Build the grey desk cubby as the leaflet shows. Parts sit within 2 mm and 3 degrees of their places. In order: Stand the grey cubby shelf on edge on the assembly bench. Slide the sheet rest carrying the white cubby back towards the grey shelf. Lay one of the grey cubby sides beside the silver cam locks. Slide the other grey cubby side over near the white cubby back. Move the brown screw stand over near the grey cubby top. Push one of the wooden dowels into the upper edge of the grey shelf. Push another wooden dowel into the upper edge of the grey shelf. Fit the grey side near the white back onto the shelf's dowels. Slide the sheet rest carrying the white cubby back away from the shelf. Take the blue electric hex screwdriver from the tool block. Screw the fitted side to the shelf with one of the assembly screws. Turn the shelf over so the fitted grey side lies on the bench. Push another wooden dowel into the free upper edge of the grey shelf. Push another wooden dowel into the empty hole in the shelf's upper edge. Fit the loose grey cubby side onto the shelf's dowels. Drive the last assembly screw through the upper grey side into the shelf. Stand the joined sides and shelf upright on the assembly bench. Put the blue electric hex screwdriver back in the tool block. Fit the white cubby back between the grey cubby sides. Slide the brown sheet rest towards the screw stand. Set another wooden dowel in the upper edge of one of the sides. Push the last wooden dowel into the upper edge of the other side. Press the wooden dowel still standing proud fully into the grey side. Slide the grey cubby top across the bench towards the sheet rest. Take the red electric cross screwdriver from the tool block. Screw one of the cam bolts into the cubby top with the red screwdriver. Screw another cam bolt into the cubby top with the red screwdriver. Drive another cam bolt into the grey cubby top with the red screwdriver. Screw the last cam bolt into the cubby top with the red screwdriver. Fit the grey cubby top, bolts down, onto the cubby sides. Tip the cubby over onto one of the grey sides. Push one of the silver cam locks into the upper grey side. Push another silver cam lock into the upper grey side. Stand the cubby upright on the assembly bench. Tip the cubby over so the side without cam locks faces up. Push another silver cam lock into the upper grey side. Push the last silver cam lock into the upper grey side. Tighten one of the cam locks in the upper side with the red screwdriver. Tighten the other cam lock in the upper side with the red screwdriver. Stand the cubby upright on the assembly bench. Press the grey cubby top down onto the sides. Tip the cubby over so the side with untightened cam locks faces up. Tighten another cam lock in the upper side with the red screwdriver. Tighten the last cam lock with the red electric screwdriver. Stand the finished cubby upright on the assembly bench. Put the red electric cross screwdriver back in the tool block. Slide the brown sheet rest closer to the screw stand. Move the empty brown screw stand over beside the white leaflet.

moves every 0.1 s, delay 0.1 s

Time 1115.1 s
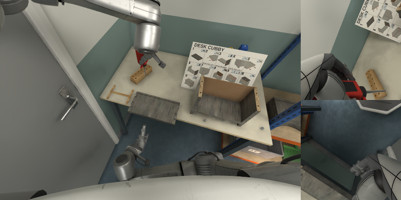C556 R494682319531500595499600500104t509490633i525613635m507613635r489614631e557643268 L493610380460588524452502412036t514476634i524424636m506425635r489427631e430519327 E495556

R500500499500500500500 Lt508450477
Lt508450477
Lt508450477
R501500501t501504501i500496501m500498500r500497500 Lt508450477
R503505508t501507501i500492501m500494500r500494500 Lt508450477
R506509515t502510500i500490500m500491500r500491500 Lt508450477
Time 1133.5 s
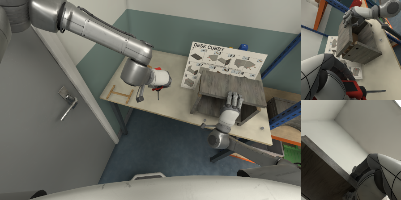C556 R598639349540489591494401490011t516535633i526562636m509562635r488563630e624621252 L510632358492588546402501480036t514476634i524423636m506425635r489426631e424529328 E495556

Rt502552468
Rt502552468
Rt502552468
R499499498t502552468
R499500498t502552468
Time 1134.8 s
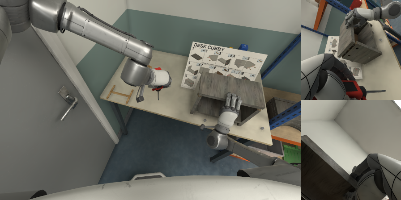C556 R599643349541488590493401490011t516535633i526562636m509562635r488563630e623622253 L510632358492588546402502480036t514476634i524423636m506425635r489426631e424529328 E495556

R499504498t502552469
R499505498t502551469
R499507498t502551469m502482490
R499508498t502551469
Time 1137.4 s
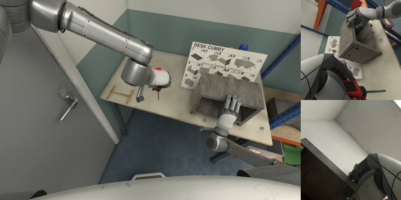C556 R597645346541489590493401491026t515529634i525570636m507572635r489573631e622623251 L510632358492588546402501480036t514476634i524423636m506425635r489426631e424529328 E495556

R479496463493499503500t501505500i500494500m500494500r500496500
R482491471488499505500r500495500
R485488480485499507500t501504500i500494500m500495500r500495500
R487486486483499507500t501504500i500494500m500494500r500495500
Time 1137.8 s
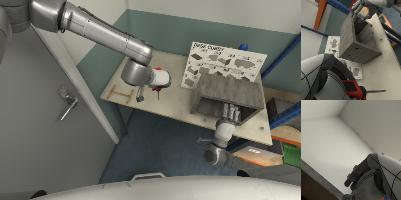C556 R590643333540503591499400504015t516534634i525564636m507566636r489568631e625622241 L510632358492588546402502480036t514476634i524423636m506425635r489426631e424529328 E495556

R487486488483499507500t501504500i500494500m500494500r500495500
R487485488483499506500t501504500i500493500m500494500r500495500
R488484490483499507500t501504500m500494499r500495500e511487491
R490483497484498507500t501504500r500495500
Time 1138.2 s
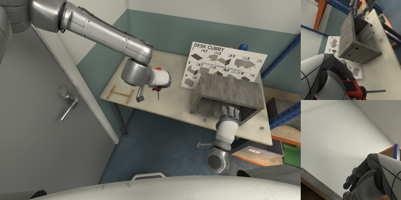C556 R585639328538530587508405529003t517539634i525557636m507559636r489562631e630616233 L510632358492588546402501480036t514476634i524423636m506425635r489426631e424529328 E495556

R492482506484498508500t501504500m500497500r500495500
R495480517484498508500t501505500r500496500
R497479525484499508500t500503500m500501500
R499477532484498508500t501515495i498491496m499496498e508492526
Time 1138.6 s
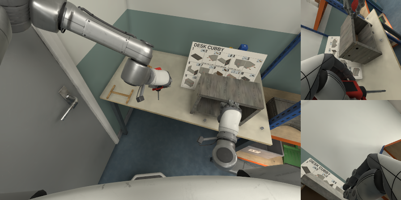C556 R582633333531554578518416551000t517543635i525555636m507555636r489556631e634611233 L510632359492588546402501480036t514476634i524423636m506425635r489426631e424529328 E495556

R500477537483498508500t504531484i495482491m499490495e508491534
R501477538484498508500t506541475i494476486m499487493e507490539
R500480537484499509500t504531482i494481490m500491495e504490542
R498485533483499508500t504519490i495486493m500497498
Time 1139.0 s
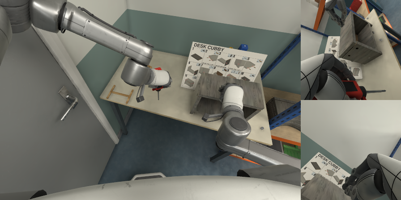C556 R582625347521575563525434570000t519552631i527556636m506548632r489555631e637608245 L510632358492588546402501480036t514476634i524423636m506425635r489426631e424529328 E495556

R495490530483499507500t502509495i497489495m500502501
R492497525483499506500t500500499i497494498m499504503
R490502522482499506500t499493501i496500500m500505503
R489506519482499505500i498499500m500505503
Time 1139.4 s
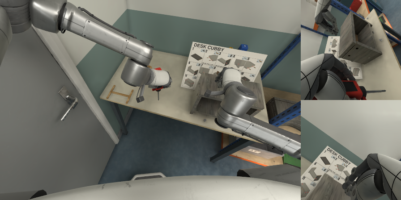C556 R579624358512590542529456585000t519550631i527557636m506549632r489555631e636605261 L510632358492588546402501480036t514476634i524423636m506425635r489426631e424529328 E495556

R488508518482499505500t499495501e491495537
R487509517482499505500e489494537
R488509516483499505500e488495534
R489508514485500504500e488497529
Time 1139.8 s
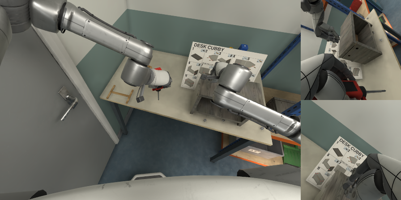C556 R574628365505598518530482594000t518548631i526557636m506549633r489555631e633603276 L510632358492588546402501480036t514476634i524423636m506425635r489426631e424529328 E495556

R490507512487500504500
R493509507491499503500m500505503
R496511503495499502500
R498508500t499497500
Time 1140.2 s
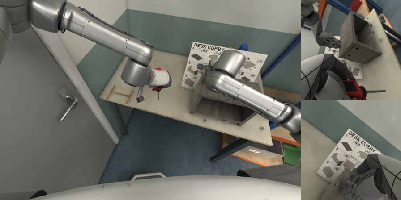C556 R571633369500600501530499596000t518547632i526557636m506551634r489555631e628602285 L510632358492588546402502480036t514476634i524423636m506425635r489426631e424529328 E495556

hold
R499500499t500499500i500498500m500501500
Rt504520491i497487494m499494496
Rt509539476i494475486m499487492
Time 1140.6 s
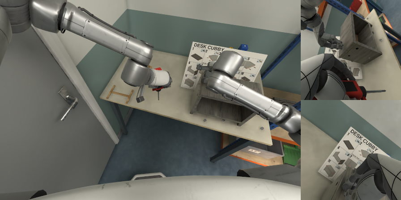C556 R571635369500600500530500596000t518544632i526556636m506554635r489555631e627603285 L510632358492588546402502480036t514476634i524423636m506425635r489426631e424529328 E495556

R500503499t510544469i492473483m499485491
R500507498500501499500t507533477i493477487m499491495
R500508498t506525483i496479489m497495497
R499507498t504517489i497484493m497498499
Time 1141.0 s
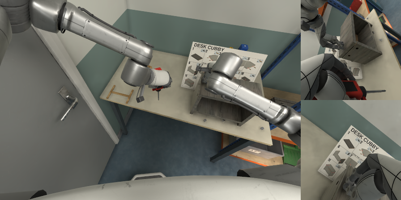C556 R571637369500600500530500595000t519552629i525557636m507549632r489555631e627604285 L510632358492588546402502480036t514476634i524423636m506425635r489426631e424529328 E495556

R499507499t502509493i499487495m498500500
R499507499t500500498i500492498m500505503
R499508499t498491502i497501501m501507504
R500511498t498490502i499503501m501507504
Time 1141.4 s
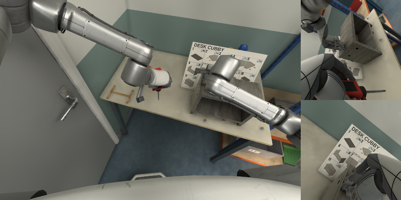C556 R571639370500600501530499595000t519550628i528554635m505549632r489556631e627605285 L510632358492588546402502480036t514476634i524423636m506425635r489426631e425529328 E495556

R501513498i500504501
R502514498
R502515497t501507497i500499500m500499499
R502516497t506530485i496486493m499492495
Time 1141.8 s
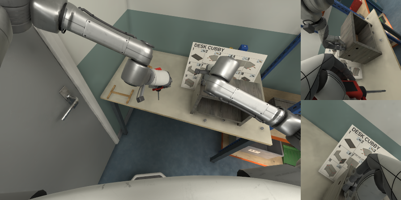C556 R571639371500600502530498595000t518542630i526553635m506552634r489555631e627606285 L510632359492588546402502480036t514476634i524423636m506425635r489426631e425529329 E495556

Rt510545469i494476485m499486491
Rt508537475i493482489m500489493
Rt506525483i494487493m500497498 Lt509450476m500513495r500508498
Rt504517488i497486495m500503503
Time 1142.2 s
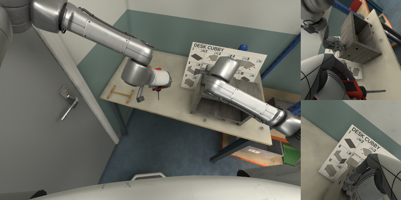C556 R571640371499600502530498595000t520553627i525555635m505542628r489555631e627606285 L510632359492588546402502480036t514476634i524423636m506425635r489427631e425530329 E495556

Rt502510493i501487497m500505504
Rt501504497i504492499m501507505
Rt499496501i498502501m501508504
R499517497t498491503i499507502m501508504
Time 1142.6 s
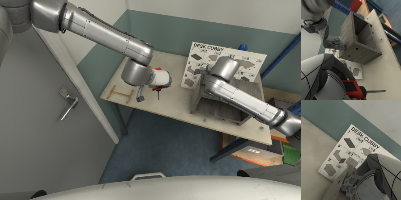C556 R571640371499600502530498595000t519549627i528552635m506546631r489555631e626606285 L510632359492588546402502480036t514476634i524423636m506425635r489427631e425529329 E495556

R500519497
R502521497 Lt509449476
R502522496
R503522496
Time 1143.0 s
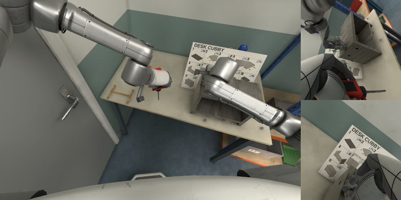C556 R571640372500600503530497595000t518542629i526551635m506550633r489555631e627606285 L510632359492588546402502480036t514476634i524423636m506425635r489427631e426530329 E495556

Lt509449476
Rt500499500 Lt509449476
Lt509449476
Lt509449476
Lt509449476
R502523495 Lt509449476
Lt509449476
R503525495 Lt509449476
R503526495 Lt509449476
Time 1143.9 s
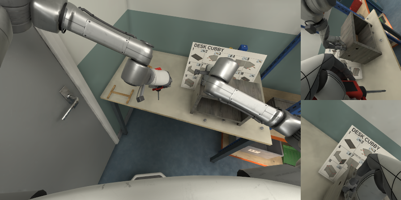C556 R571640372500600504530497595000t517541629i525551635m506550633r489555631e627607285 L510632359492588546402502480036t514476634i524423636m506425635r489427631e426530330 E495556

Lt509449476
R503527495 Lt509449476
Lt509449476
Lt509450476
Rt500501500 Lt509450476
Lt509449476
Lt509449476
R503526495 Lt509449476
R504523494493500499500 Lt509450476
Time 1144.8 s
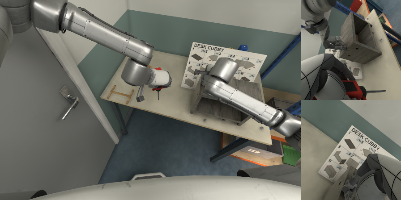C556 R571640372500600504530496595000t517541630i525550634m506550633r489555631e627607285 L510632359492588546402502480036t514476634i524423636m506425635r489427631e426530330 E495556

R505518492492500499500 Lt509450476
R505512493493500499500i502507502 Lt509449476
R505504494t502509497i501500500m500499500e502495503 Lt509449476
R504498495t506531485i496486493m499492495e503493505 Lt509449476
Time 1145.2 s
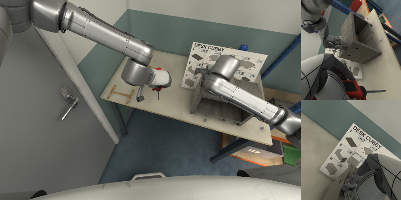C556 R572640370500600499530501595000t518542629i526554635m506552634r489555631e627606285 L510632359492588546402502480036t514476634i524423636m506425635r489427631e426529329 E495556

R504491496t510546469i493475484m499486491e503492505 Lt509450476
R509485495t508538475i493481489m499489493 Lt509450476
R518483492t506526482i493485491m500496497 Lt509450476
R531488488t504515488i496482492m500503502 Lt509449476
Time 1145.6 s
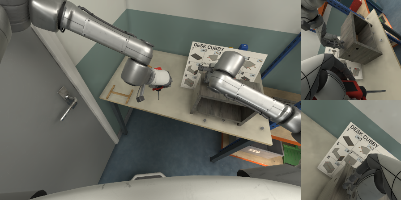C556 R574636368500600497530503595000t520555626i525560637m505542628r489555631e628602284 L510632358492588546402501480036t514476634i524423636m506425635r489427631e424529327 E495556

R542494486t502508493i502483495m501505504 Lt509449476
R548498484t500500498i502488497m501507505 Lt509450476
R549499484t498491502i496500500m501507504 Lt509450476
R549498484t497486505i497503501m501508504 Lt509450476
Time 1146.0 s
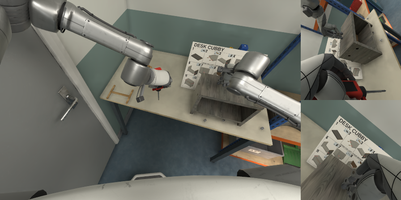C556 R592634363500600496530503595000t520553625i530556636m506546631r489555631e639595273 L510632358492588546402502480036t514476634i524423636m506425635r489427631e424529328 E495556

R548498484t498489504 Lt509450476
R547498484e519471467 Lt509450476
R547498484t501506498i499495498m500499499 Lt509450476
R547498484t498489502i500501500m500502501 Lt509450476
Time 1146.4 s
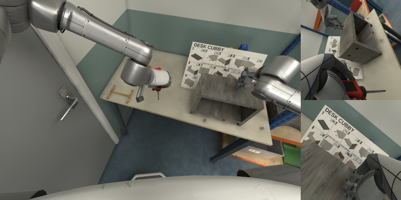C556 R612633357500600496530503595000t518542629i527558637m507553634r489555631e648584258 L510632358492588546402502480036t514476634i524423636m506425635r489427631e424529328 E495556

R545498484t498490503i500501500 Lt508450476
R539499486t498490504i500502501 Lt508450476
R532502489t499497502i499499500 Lt508450476
R520508492t500500502 Lt508450476
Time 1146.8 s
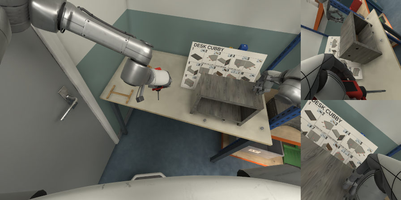C556 R629633352500600496530503595007t516533632i527558637m507555635r489555631e653573247 L510632358492588546402502480036t514476634i524423636m506425635r489427631e424529328 E495556

R510511495t500501501 Lt508450476
R502508497t500502501i499499500 Lt508450476
Rt500503501 Lt508450476
Lt508450476
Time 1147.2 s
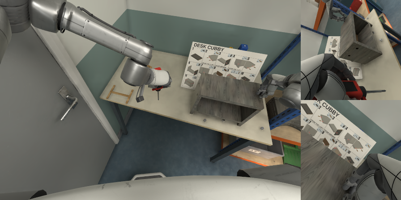C556 R634637351501600496530503595005t516534633i526556636m507555635r489555631e653573243 L510632358492588546402502480036t514476634i524423636m506425635r489427631e424529328 E495556

R499499499t501504501i500499500 Lt508450476
R499499499t501505500i499499499 Lt508450476
R495500500502500500500t501506500 Lt508450476
R491502501504500500500t501505500 Lt508450476
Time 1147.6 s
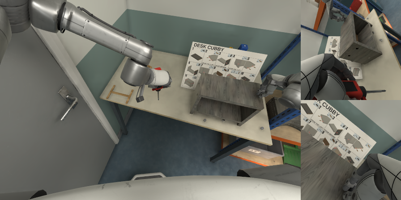C556 R634637351501600497530503595000t517539634i524553635m507555635r489555631e653573243 L510632358492588546402502480036t514476634i524423636m506425635r489427631e424529328 E495556

R493504501t501505500 Lt508450476
R497506499t501506500 Lt508450476
R499507498t501514495i500496498m499497498 Lt508450476
R499510499t504532485i497486493m499492495 Lt508450476
